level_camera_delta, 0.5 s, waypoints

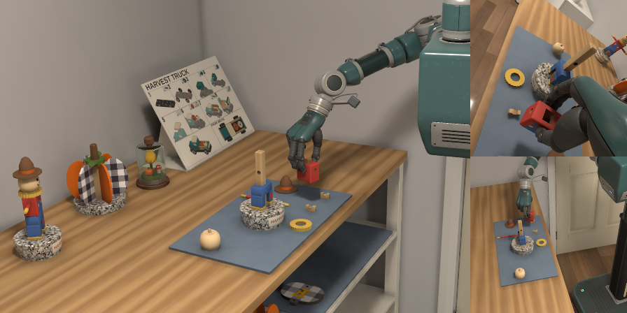R 157 692 1768, 1 100 -1, -77 0 -64, 29, tips 15 25 124, 24 69 125, 7 69 125, -10 41 58, -22 40 53. Base. Camera 816, -2 35 94, 100 5 0

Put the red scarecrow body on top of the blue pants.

R474443482500544500485t501519494i499490497m499489496r500502498l500501498 B500500500
